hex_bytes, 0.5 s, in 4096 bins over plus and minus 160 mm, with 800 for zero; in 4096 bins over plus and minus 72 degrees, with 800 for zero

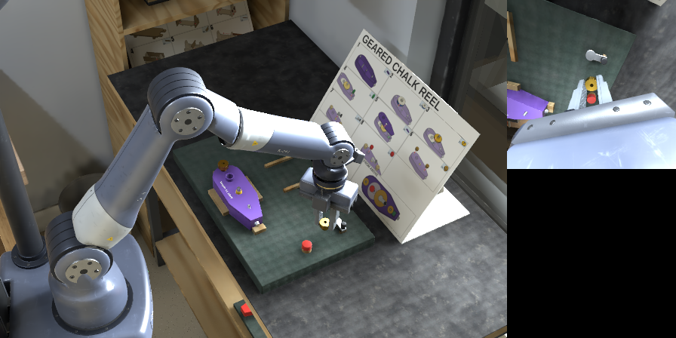R 149 1196 1044, 1 100 0, 88 0 -48, 21. Base. Camera 1273, 0 71 71, 100 0 0

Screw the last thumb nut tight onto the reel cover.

7915AA67780180436AE5B800800800
